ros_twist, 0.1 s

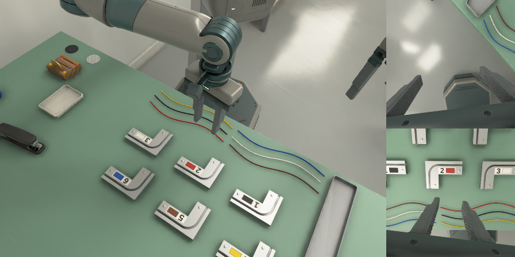R 585 -353 147, 0 0 -100, -87 -49 0, 49. L 653 104 204, 0 0 -100, 0 -100 0, 128. Camera 970 -565 729, -53 24 -81, 34 94 5

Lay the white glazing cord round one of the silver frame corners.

right_twist: {linear: {x: -0.010, y: 0.113, z: -0.057}, angular: {x: -0.03, y: 0.04, z: -1.38}}
right_gripper: {position: 0.035}
left_twist: {linear: {x: 0.000, y: 0.000, z: 0.000}, angular: {x: 0.00, y: 0.00, z: 0.00}}
left_gripper: {position: 0.128}
